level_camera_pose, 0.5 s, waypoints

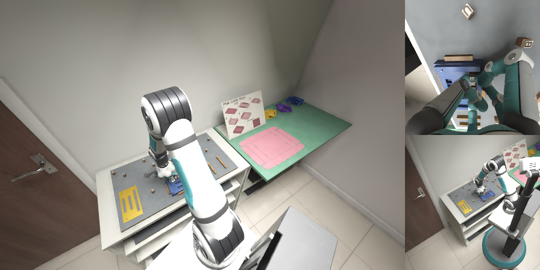R -193 796 482, 8 100 -1, 43 -3 90, 28, tips 0 28 100, 25 -8 109, 7 8 146, -16 22 108, -11 -5 146. Base. Camera 854, 0 67 74, 100 0 0
R452699371508600499543497590028t500500500i500500500m500500500r500500500l500500500 B500500500

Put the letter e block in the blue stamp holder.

R452700370508600499543497590013i500501501m493495496l507504496
